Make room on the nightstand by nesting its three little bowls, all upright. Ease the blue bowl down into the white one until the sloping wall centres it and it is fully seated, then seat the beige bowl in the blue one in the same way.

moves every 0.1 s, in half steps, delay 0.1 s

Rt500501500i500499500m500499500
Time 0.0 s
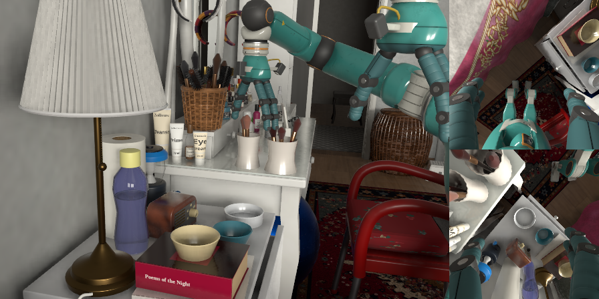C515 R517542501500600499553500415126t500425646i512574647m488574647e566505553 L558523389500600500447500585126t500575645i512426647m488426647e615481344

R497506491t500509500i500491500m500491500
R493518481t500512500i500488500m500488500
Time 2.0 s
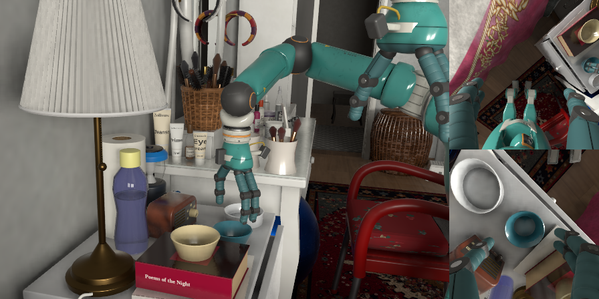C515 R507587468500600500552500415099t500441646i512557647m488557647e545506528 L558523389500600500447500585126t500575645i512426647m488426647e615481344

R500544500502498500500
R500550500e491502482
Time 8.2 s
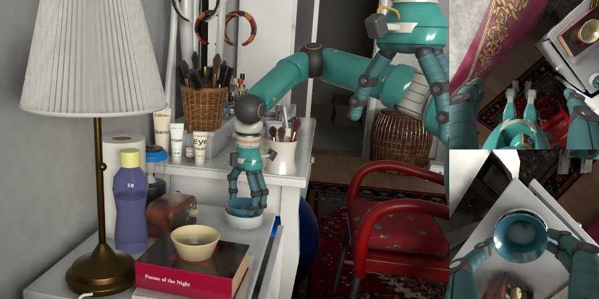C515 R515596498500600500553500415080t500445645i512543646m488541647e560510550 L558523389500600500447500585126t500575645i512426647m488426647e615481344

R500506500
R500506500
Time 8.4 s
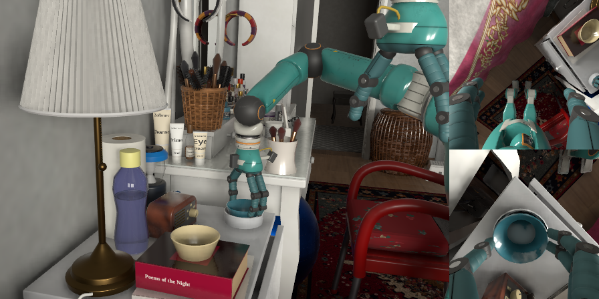C515 R515596498500600500553500415080t500445645i512543646m488541647e560510549 L558523389500600500447500585126t500575645i512426647m488426647e615481344

R500508502
R500498502i500491500m500492500
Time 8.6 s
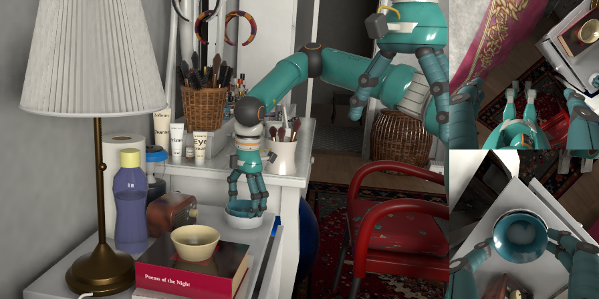C515 R515597498500600500553500415080t500444645i512543646m488541646e560510549 L558523389500600500447500585126t500575645i512426647m488426647e615481344

hold
Rm500490499
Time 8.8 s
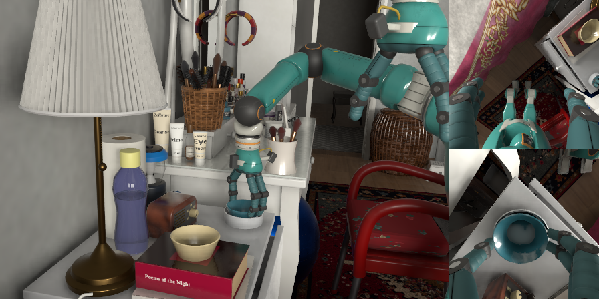C515 R515596498500600500553500415080t500445645i512543647m488541647e560510550 L558523389500600500447500585126t500575645i512426647m488426647e615481344

hold
hold
hold
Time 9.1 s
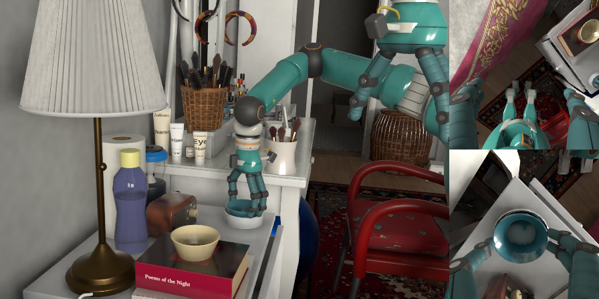C515 R515596498500600500553500415080t500445645i512543647m488541647e560510550 L558523389500600500447500585126t500575645i512426647m488426647e615481344

R500500500t500507501i500494500m500494500
Rt500501500i500499500m500499500
Rt500499500i500501500m500501500
Rt500498500i500503500m500503500
Rt500497500i500504500m500504500
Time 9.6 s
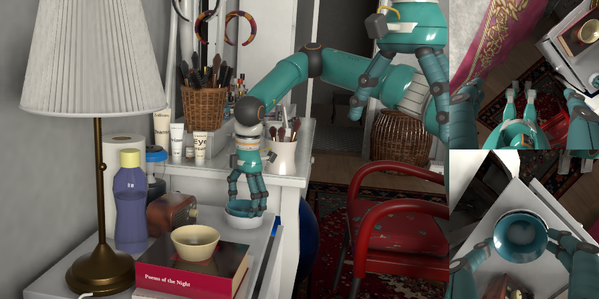C515 R515596498500600500553500415083t500443645i512544647m488542647e560510550 L558523389500600500447500585126t500575645i512426647m488426647e615481344

R500500500t500495500i500508500m500509500
Rt500497500i500509500m500512500
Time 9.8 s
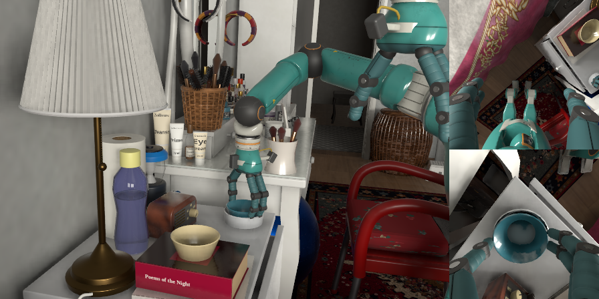C515 R515596498500600500553500415087t500441645i512547647m488544647e560510550 L558523389500600500447500585126t500575645i512426647m488426647e615481344

Rt500502501
Rm500505500
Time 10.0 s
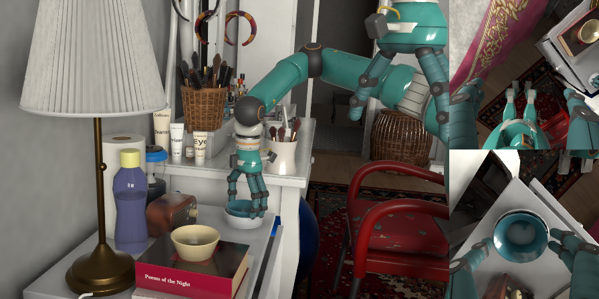C515 R515596498500600500553500415096t500439645i512552647m488552647e560510550 L558523389500600500447500585126t500575645i512426647m488426647e615481344

Rt500504501
R500498502t500499500i500503500m500503500
